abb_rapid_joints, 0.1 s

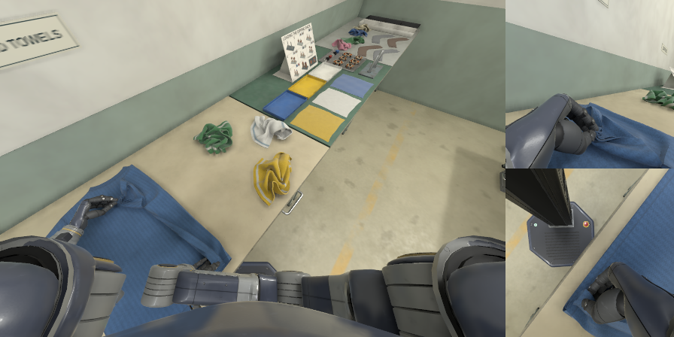R joints -83 26 -3 75 -9 -108 -56, 167 126 825, 58 -50 -64, -49 42 -77, 0, tips 16 42 123, 16 57 125, 4 54 124, -12 50 122, -27 52 109. L joints 87 35 -26 36 98 -76 -64, 394 570 838, 63 -52 -57, -78 -46 -43, 0, tips 13 -44 122, 22 -51 125, 3 -54 126, -13 -47 122, -27 -49 109. Torso joints 631. Base. Head 0 54. Camera 104 3 1482, 58 0 -81, 0 -100 0
T_ROB_R: MoveAbsJ [-83.3,25.6,-3.3,74.9,-9.3,-108.2,-55.6], vmax, fine, tool0;
T_ROB_R: g_MoveTo 0.0;
T_ROB_R: Set_thumb [15.9,41.7,122.9];
T_ROB_R: Set_index [16.2,56.9,124.8];
T_ROB_R: Set_middle [3.5,54.0,123.9];
T_ROB_R: Set_ring [-12.4,50.3,121.9];
T_ROB_R: Set_little [-27.2,52.2,109.1];
T_ROB_L: MoveAbsJ [87.3,34.6,-25.8,35.6,98.2,-76.2,-64.4], vmax, fine, tool0;
T_ROB_L: g_MoveTo 0.0;
T_ROB_L: Set_thumb [12.6,-43.9,122.3];
T_ROB_L: Set_index [21.5,-50.6,124.9];
T_ROB_L: Set_middle [3.2,-54.1,126.1];
T_ROB_L: Set_ring [-12.7,-46.9,121.9];
T_ROB_L: Set_little [-27.3,-49.2,109.2];
Set_torso [630.6];
Set_base [0.0,0.0,0.0];
Set_head [0.0,54.4];

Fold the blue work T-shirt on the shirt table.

T_ROB_R: MoveAbsJ [-83.3,25.7,-3.3,74.8,-9.3,-108.3,-55.5], vmax, fine, tool0;
T_ROB_R: Set_thumb [20.3,73.4,105.6];
T_ROB_R: Set_index [20.1,35.9,115.8];
T_ROB_R: Set_middle [4.3,46.8,120.7];
T_ROB_R: Set_ring [-12.4,50.2,121.9];
T_ROB_R: Set_little [-27.1,52.1,109.2];
T_ROB_L: MoveAbsJ [87.7,34.4,-25.8,35.8,98.0,-76.5,-64.5], vmax, fine, tool0;
T_ROB_L: Set_thumb [20.0,-74.5,105.1];
T_ROB_L: Set_index [19.2,-32.2,116.0];
T_ROB_L: Set_middle [4.8,-42.1,119.5];
T_ROB_L: Set_little [-27.2,-49.1,109.2];
Set_head [0.1,54.4];
